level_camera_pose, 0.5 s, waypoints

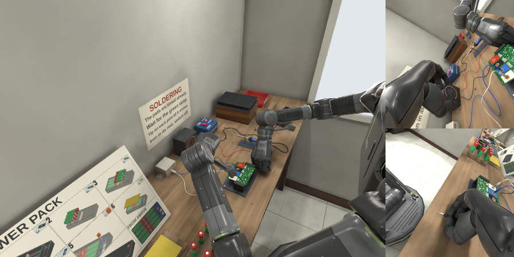R 270 692 665, 18 98 -11, -52 0 -85, 0, tips 18 37 106, 19 53 108, 6 43 74, -10 40 66, -22 39 60. L 23 534 618, -13 86 49, -49 37 -79, 6, tips 17 -32 106, 18 -62 108, 6 -43 74, -10 -40 66, -22 -38 59. Base. Camera 1487, -4 56 83, 100 7 0
R568673416518598489448500415000t500500500i500500500m500500500r500500500l500500500 L506634405487586549451537421006t500500500i500500500m500500500r500500500l500500500 B500500500

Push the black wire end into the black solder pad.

R568671416t501503499i501496498m500500498r500500499l501500498 L506634405487586549451537421005
